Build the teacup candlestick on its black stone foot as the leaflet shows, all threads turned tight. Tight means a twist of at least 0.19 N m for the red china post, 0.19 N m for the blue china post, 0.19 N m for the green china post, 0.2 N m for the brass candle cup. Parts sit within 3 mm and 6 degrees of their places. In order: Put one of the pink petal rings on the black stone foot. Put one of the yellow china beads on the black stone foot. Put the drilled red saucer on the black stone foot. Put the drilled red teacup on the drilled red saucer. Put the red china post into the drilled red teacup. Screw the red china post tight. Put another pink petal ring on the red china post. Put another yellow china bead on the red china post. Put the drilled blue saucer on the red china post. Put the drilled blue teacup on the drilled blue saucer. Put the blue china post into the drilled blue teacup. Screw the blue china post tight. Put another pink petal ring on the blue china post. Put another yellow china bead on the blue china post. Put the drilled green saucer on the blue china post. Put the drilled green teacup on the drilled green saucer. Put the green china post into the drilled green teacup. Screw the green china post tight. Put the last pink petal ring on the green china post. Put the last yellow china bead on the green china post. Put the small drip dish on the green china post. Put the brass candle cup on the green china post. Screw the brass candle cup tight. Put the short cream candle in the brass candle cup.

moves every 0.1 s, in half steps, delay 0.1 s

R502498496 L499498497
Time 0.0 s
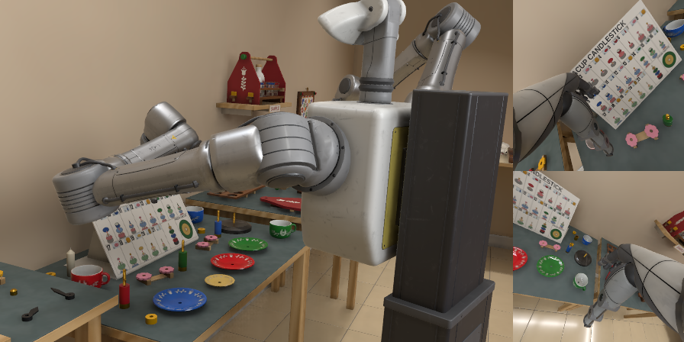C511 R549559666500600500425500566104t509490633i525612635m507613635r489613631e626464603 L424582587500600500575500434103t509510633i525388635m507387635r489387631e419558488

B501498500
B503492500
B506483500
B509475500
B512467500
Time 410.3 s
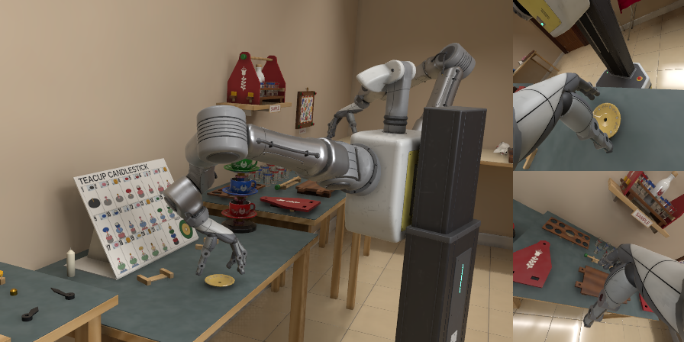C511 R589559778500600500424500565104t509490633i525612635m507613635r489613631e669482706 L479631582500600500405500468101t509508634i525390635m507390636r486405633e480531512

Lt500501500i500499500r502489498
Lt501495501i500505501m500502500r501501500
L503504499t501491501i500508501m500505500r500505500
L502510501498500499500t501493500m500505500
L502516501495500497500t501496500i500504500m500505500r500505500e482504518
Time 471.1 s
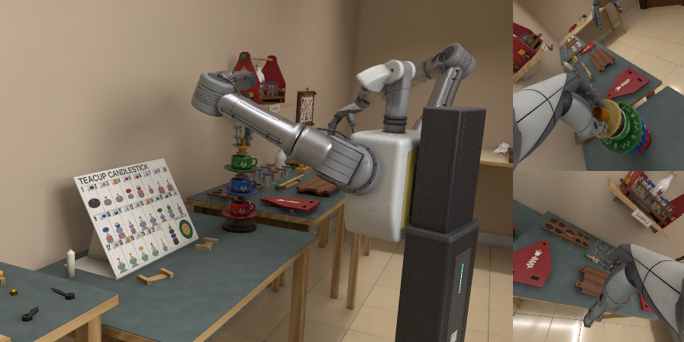C511 R589559778500600500424500565104t509490633i525612635m507613635r489613631e669482705 L488560716501600498458498409030t515474633i525426635m506428634r489453560e468515609

L500498496504396500500i501499500r500503507e547406479
L500498496502396501500r500501506
L500496496502394501500r500500504
L499498497501392503500m500499500r500500503
L498498499501392503500e573454564
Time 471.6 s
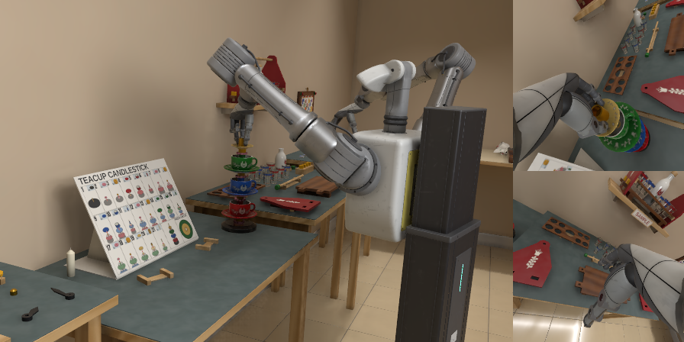C511 R590559778500600500424500565104t509490633i525612635m507613635r489613631e669482705 L489560716503600500550498413032t515474634i526425635m506426635r489456570e480493606

L498496499501392503500
L499494497500392504500e586476587
L499496497498392504500
L501496498499392502500e584508595
L500498496499390502500
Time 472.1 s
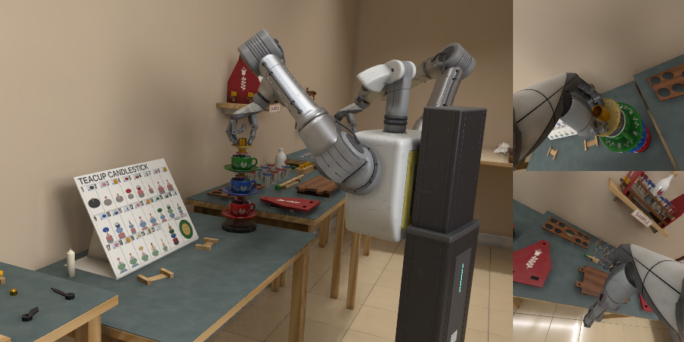C511 R590559778500600500424500565104t509490633i525612635m507613635r489613631e669482705 L488560716502600502600499492032t515474634i526425635m506425635r489456571e499485624

L502496496499390502500
L502498496497392501500
L502498496497396501500e553572590
L502498496497428501500
L504498497497470501500
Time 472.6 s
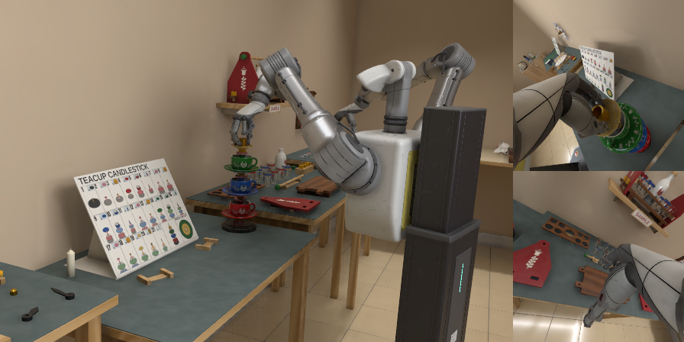C511 R589559778500600500424500565104t509490633i525612635m507613635r489613631e668482705 L488560716500600502565499576032t515474634i526425635m506425635r489456571e514496645

hold
L501498494
hold
hold
L501496498t501497500i500502500m500503500
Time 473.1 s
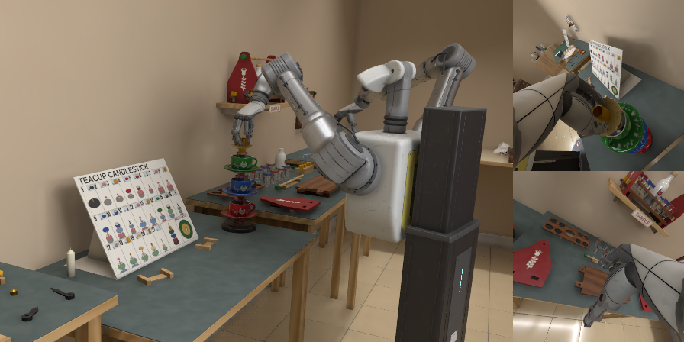C511 R589559778500600500424500565104t509490633i525612635m507613635r489613631e669482705 L488560716499600501560500580032t515474634i526425635m506425635r489456571e516499649

L500494496t501493500i500506500m500506500
L500494496500508500500t502490500i500509500m500509500
L500498496500520500500t501493500i500510500m500510500
L500500496500548500500t501492498i499502499m500502499
L499502497502576501500t502480493i498507497m500506496r500500497e473452448
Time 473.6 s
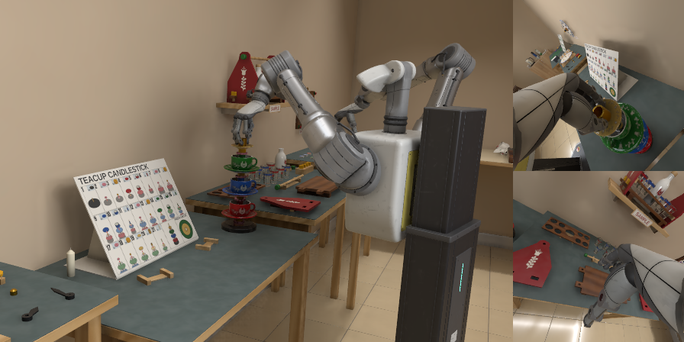C511 R589559778500600500424500565104t509490633i525612635m507613635r489613631e669482705 L488560716499600501568500573021t515470635i527431636m506432636r489456571e516498647

L499502497503590499500t503468486i497512494m500511493
L500502496501594498500t503469487r500500497
L499502497500594500500t503468487i498516495m500515494r500500497e446470430
L497502496502592501500t503470488r500500497
L499502497501584498500t503469488r500500497
